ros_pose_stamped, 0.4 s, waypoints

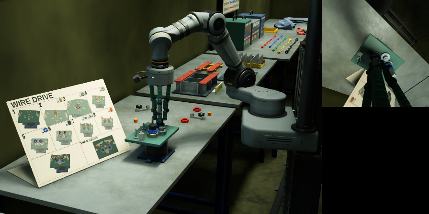R 466 156 141, 0 -1 -100, -93 37 -1, 28. Base. Camera 181 1736 699, 17 -94 -31, -98 -18 1
pose: {position: {x: 0.4661, y: 0.1556, z: 0.1410}, orientation: {x: 0.562, y: -0.827, z: 0.006, w: 0.003}}
gripper: {position: 0.0276}
base: {forward: 0.0000, left: 0.0000, turn_left: 0.000}

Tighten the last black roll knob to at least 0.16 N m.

pose: {position: {x: 0.4665, y: 0.1566, z: 0.1412}, orientation: {x: 0.340, y: -0.940, z: 0.006, w: 0.002}}
gripper: {position: 0.0138}
base: {forward: 0.0002, left: 0.0003, turn_left: -0.001}
